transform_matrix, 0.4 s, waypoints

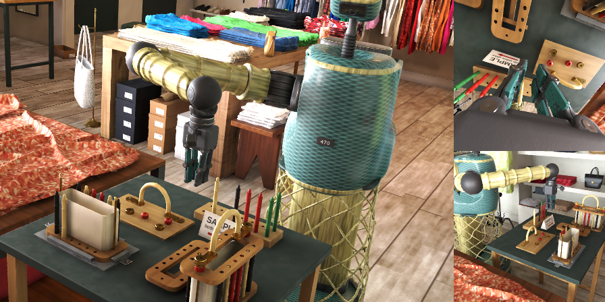R 748 -240 187, 1 0 -100, -20 -98 0, 20. Base. Camera 2037 277 801, -88 -30 -36, -36 93 10
matrix: 0.979 -0.204 0.007 0.748 -0.204 -0.979 -0.003 -0.240 0.008 0.001 -1.000 0.187; gripper: 0.020
base: 0.000 0.000 0.000

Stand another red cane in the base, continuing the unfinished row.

matrix: 0.979 -0.203 0.000 0.654 -0.203 -0.979 0.003 -0.114 0.000 -0.003 -1.000 0.176
